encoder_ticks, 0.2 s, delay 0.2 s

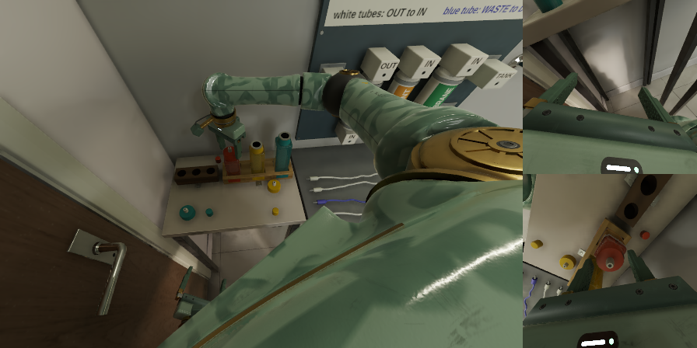R joints 73 41 -79 87 107 -104 154, 507 -242 960, 0 1 -100, 97 24 0, 61. L joints -20 8 -26 83 127 -17 22, 286 34 726, 68 -62 -39, -73 -52 -46, 110. Torso joints 401. Base. Head -39 54. Camera 102 -46 1428, 46 -37 -81, -63 -78 0
2881,2518,1150,3043,3270,863,3803,61,1825,2143,1752,2987,3490,1854,2300,110,401,0,0,2048,1604,2663

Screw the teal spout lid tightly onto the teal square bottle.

2904,2436,1133,3073,3291,818,3751,68,1826,2143,1752,2987,3490,1854,2300,110,401,0,0,2048,1604,2663
